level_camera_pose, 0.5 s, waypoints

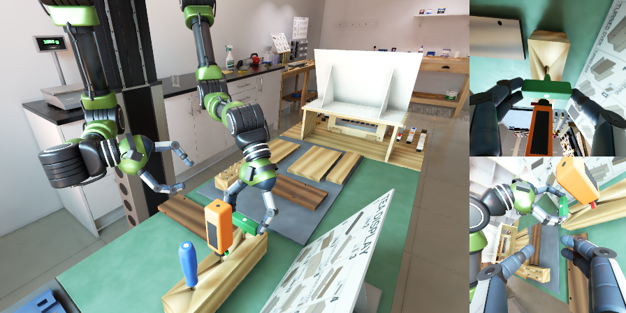R -127 303 498, 85 52 11, -36 72 -60, 41, tips 0 -30 145, 12 28 147, -12 28 147. L 22 399 446, -24 93 -29, 77 1 -64, 71, tips 0 43 145, 12 -45 146, -12 -45 146. Base. Camera 534, -1 46 89, 100 1 0
R468576375585552511464572440041t500500500i500500500m500500500 L505600361476593471577501436071t500500500i500500500m500500500 B500500500

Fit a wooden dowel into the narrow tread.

R474572348582553521461579452041 L506600361476593471577500437079t500505500i500495500m500495500
